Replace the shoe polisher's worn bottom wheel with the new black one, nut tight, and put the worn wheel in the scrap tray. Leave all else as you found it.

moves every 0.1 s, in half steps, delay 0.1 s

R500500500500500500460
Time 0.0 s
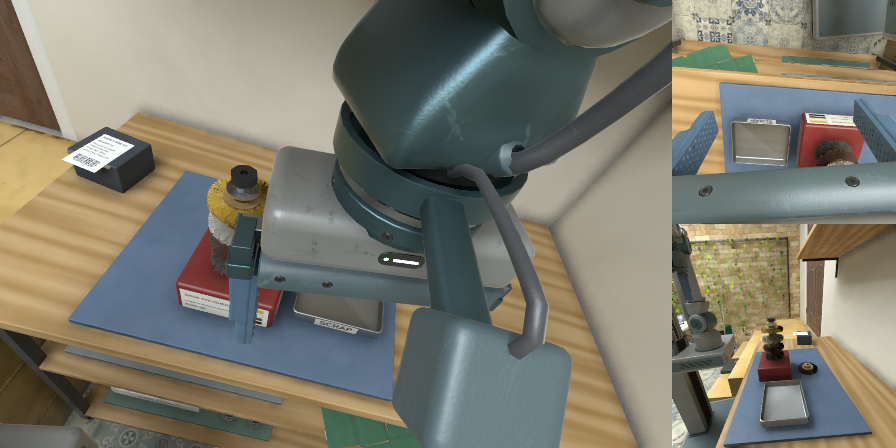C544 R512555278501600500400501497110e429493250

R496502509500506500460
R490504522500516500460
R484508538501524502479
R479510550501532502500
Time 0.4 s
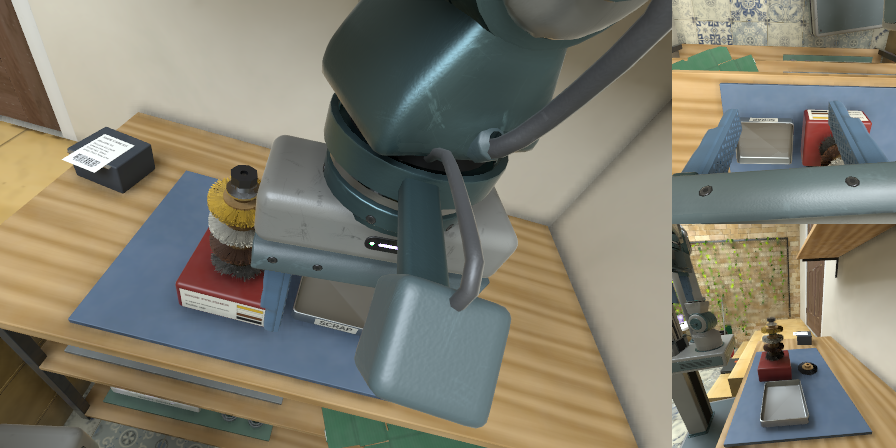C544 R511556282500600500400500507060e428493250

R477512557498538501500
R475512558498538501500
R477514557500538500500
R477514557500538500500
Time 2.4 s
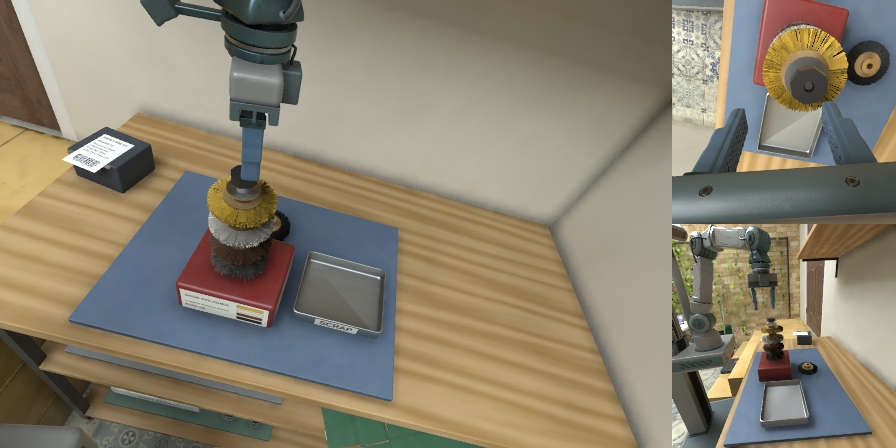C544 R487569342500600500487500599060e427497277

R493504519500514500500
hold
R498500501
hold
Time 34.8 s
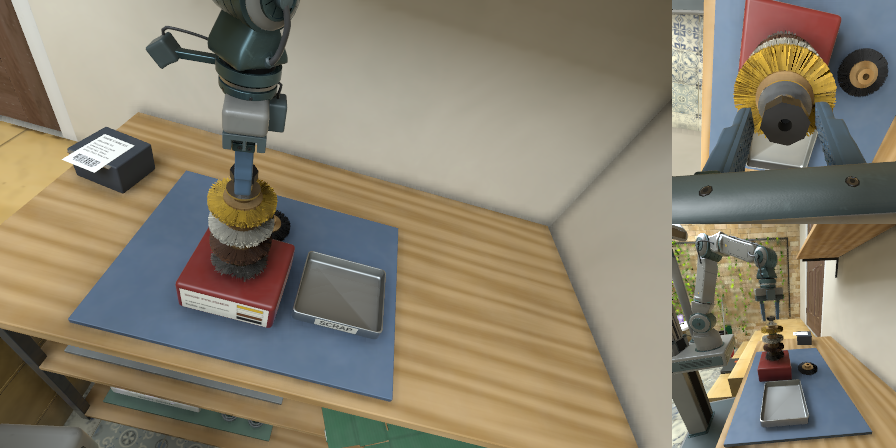C544 R484581346500600500503500600050e426499284

R500500500500532500500
hold
hold
R500500500500500500460
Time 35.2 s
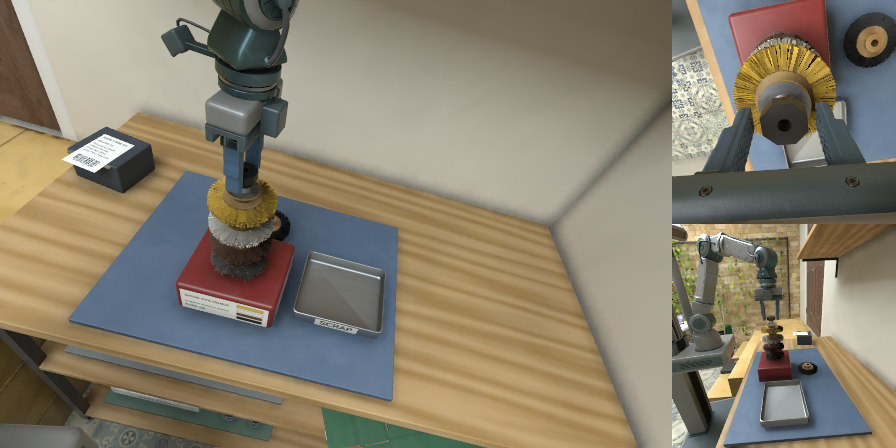C544 R484581347500600500523500597050e426499284

R502500499500500500460
R502500499500500500465
hold
R500500500500490500500
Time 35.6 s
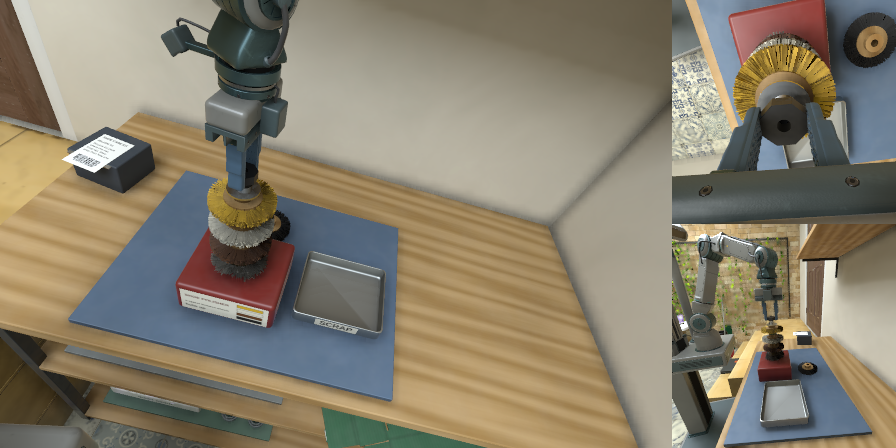C544 R484581347500600500523500597035e426499284

R500500500500452500500
R500500500501414502500
R500498500501396502500
R500498500501394502500
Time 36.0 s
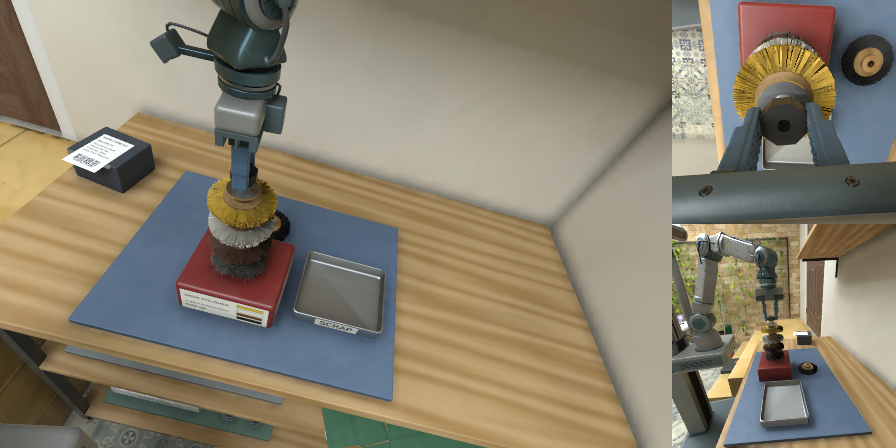C544 R484581346500600500481500598035e428499283

R500498500501394502500
R500498500501394502500
R500498500501392502500
R500496500501392502500
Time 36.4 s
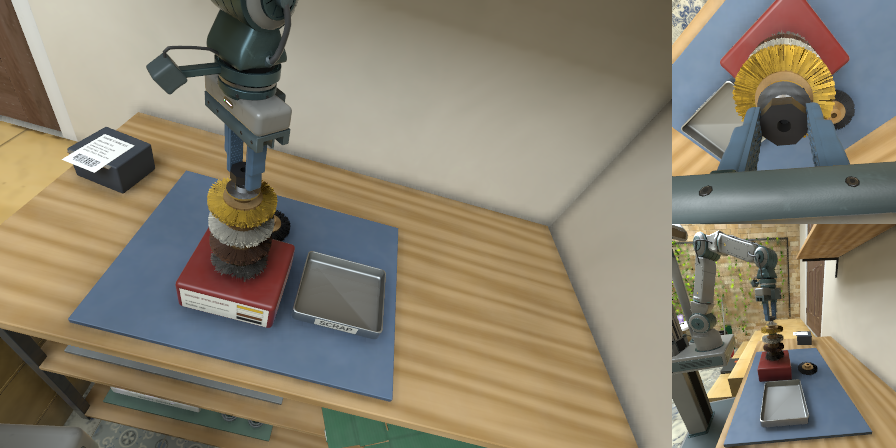C544 R485581346500600500418500557035e430499281

R500496500501394502500
R498496501499394503500
R498496501499394503500
R498496501499392503500
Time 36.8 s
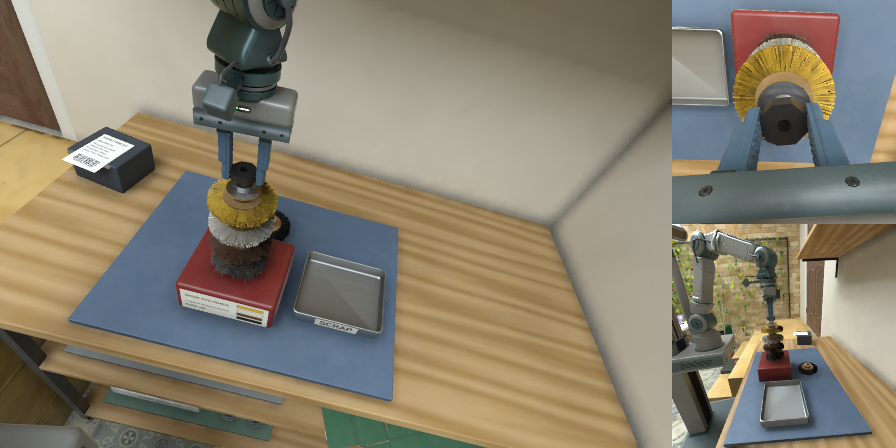C544 R485581346501600500402500482035e432498280

R498494501499392503500
R498494501499394503500
R498494501499394503500
R497494499499398503500
